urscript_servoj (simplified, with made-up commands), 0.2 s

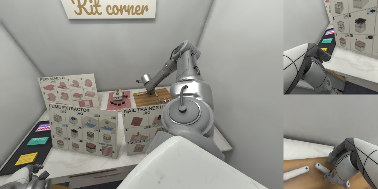R joints 70 89 -122 97 46 -50 134, 502 -710 45, 0 0 -100, 19 -98 0, 28, tips 15 28 134, 25 72 135, 7 73 135, -11 44 71. L joints 13 9 -33 138 -9 -114 34, 469 134 132, 0 0 -100, -100 0 0, 104, tips 9 10 133, 25 -112 135, 6 -113 135, -11 -113 131. Torso joints 794. Base. Head -53 41. Camera 106 -70 660, 45 -60 -66, -80 -61 0
right: servoj([1.2227, 1.5458, -2.1352, 1.6893, 0.8018, -0.8689, 2.3410])
right: rq_move(186)
right: set_thumb([0.015, 0.028, 0.134])
right: set_index([0.025, 0.072, 0.135])
right: set_middle([0.007, 0.073, 0.135])
right: set_ring([-0.011, 0.044, 0.071])
left: servoj([0.2274, 0.1566, -0.5831, 2.4136, -0.1522, -1.9872, 0.5905])
left: rq_move(0)
left: set_thumb([0.009, 0.010, 0.133])
left: set_index([0.025, -0.112, 0.135])
left: set_middle([0.006, -0.113, 0.135])
left: set_ring([-0.011, -0.113, 0.131])
set_torso([0.794])
set_base([0.000, 0.000, 0.0000])
set_head([-0.9190, 0.7204])

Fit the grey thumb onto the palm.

right: servoj([1.1879, 1.5212, -2.1302, 1.6636, 0.7812, -0.8510, 2.3716])
right: rq_move(185)
right: set_thumb([0.015, 0.029, 0.134])
right: set_index([0.025, 0.073, 0.135])
left: servoj([0.2268, 0.1567, -0.5836, 2.4148, -0.1527, -1.9877, 0.5905])
set_base([0.000, 0.000, 0.0001])
set_head([-0.9168, 0.7211])
